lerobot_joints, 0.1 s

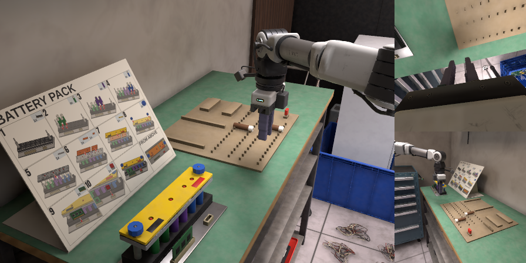R joints -75 106 86 129 75 84 -46, 602 61 117, -1 1 -100, -13 -99 -1, 24. Torso joints 614. Base. Camera 446 924 557, 33 -83 -45, -93 -37 0
{"j1.pos": -75.3, "j2.pos": 105.9, "j3.pos": 86.1, "j4.pos": 129.0, "j5.pos": 75.3, "j6.pos": 83.8, "j7.pos": -45.7, "grip.pos": 22, "t1.pos": 613.8, "forward.pos": 0.0, "left.pos": 0.0, "turn_left.pos": 0.0}

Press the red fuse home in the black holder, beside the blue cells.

{"j1.pos": -64.4, "j2.pos": 104.8, "j3.pos": 85.5, "j4.pos": 129.9, "j5.pos": 75.8, "j6.pos": 84.2, "j7.pos": -39.7, "grip.pos": 22, "t1.pos": 613.7, "forward.pos": 0.0, "left.pos": 0.0, "turn_left.pos": 0.0}
